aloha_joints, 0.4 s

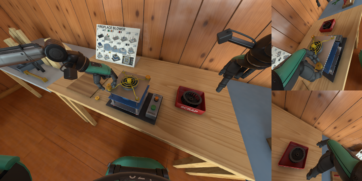R joints 111 82 -90 132 -116 94 -99, 438 -322 228, 0 0 -100, 82 -57 0, 96, tips 15 -12 123, 23 106 124, 6 106 126, -10 40 66, -22 39 60. L joints 122 73 -114 125 100 -48 -8, 434 163 169, 1 0 -100, -55 83 -1, 33, tips 15 -23 124, 24 -71 125, 6 -71 125, -10 -40 66, -22 -40 58. Torso joints 234. Base. Head 4 41. Camera 141 6 483, 66 5 -75, 7 -100 -1
[2.136, 1.267, -1.998, 2.177, 1.748, -0.841, -0.146, 0.34, 0.015, -0.023, 0.124, 0.024, -0.071, 0.125, 0.006, -0.071, 0.125, -0.010, -0.040, 0.066, -0.022, -0.040, 0.058, 1.936, 1.434, -1.564, 2.302, -2.033, 1.647, -1.729, 1.00, 0.015, -0.012, 0.123, 0.023, 0.106, 0.124, 0.006, 0.106, 0.126, -0.010, 0.040, 0.066, -0.022, 0.039, 0.060, 0.234, 0.000, 0.000, 0.000, 0.070, 0.717]

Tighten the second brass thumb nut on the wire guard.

[2.163, 1.218, -1.993, 2.376, 1.140, -1.065, 1.007, 0.35, 0.015, -0.023, 0.124, 0.024, -0.071, 0.125, 0.006, -0.071, 0.125, -0.010, -0.040, 0.065, -0.021, -0.039, 0.060, 1.940, 1.434, -1.560, 2.303, -2.029, 1.650, -1.731, 1.00, 0.015, -0.012, 0.123, 0.023, 0.106, 0.124, 0.006, 0.107, 0.125, -0.010, 0.040, 0.066, -0.021, 0.039, 0.060, 0.233, 0.000, 0.000, 0.000, 0.070, 0.716]
